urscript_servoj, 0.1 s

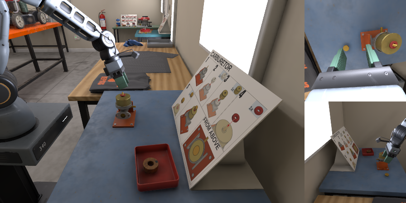R joints -36 12 119 -30 39 -130, 438 198 118, 37 -12 -92, 9 -98 16, 54. Torso joints 460. Camera 591 -518 427, -3 87 -48, 100 4 0
servoj([-0.6201, 0.2063, 2.0762, -0.5236, 0.6765, -2.2606])
rq_move(108)
set_torso([0.460])

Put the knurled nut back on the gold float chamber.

servoj([-0.6011, 0.3381, 1.9651, -0.2218, 0.7361, -2.5965])
rq_move(122)
